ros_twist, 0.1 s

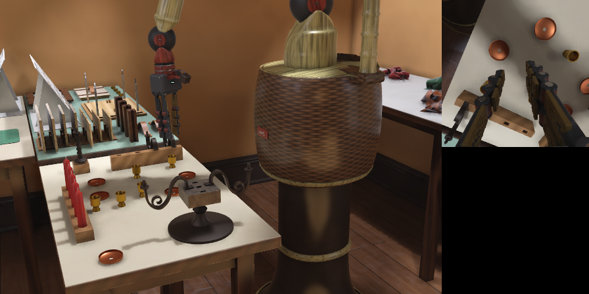R 447 -144 926, -1 5 -100, 88 48 1, 34. Base. Camera 958 1289 1378, -41 -86 -32, -90 44 -3

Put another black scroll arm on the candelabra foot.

twist: {linear: {x: -0.003, y: -0.243, z: -0.046}, angular: {x: 0.08, y: 0.07, z: -0.66}}
gripper: {position: 0.034}
cmd_vel: {linear: {x: 0.000, y: 0.000}, angular: {z: 0.00}}
